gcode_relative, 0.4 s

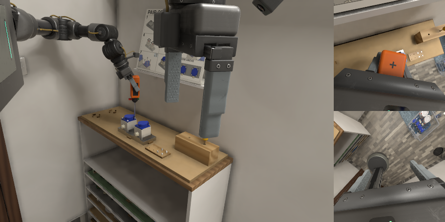R 439 -397 467, 0 0 -100, 0 -100 0, 110. L 547 452 261, 51 -2 -86, -4 -100 0, 42. Base. Camera 316 -661 570, 32 88 -35, 95 -32 5

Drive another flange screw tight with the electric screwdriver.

T2 G91 G1 X-0.6 Y-0.6 Z-1.7 A0.0 B0.0 C0.0 S31.8
